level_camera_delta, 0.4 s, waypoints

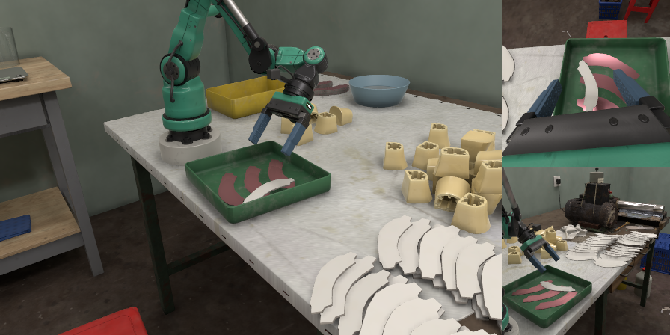R 18 286 708, -52 71 -48, -67 0 74, 76. Camera 384, -3 43 90, 100 6 0

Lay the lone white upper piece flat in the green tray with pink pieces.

R508482506500500500500
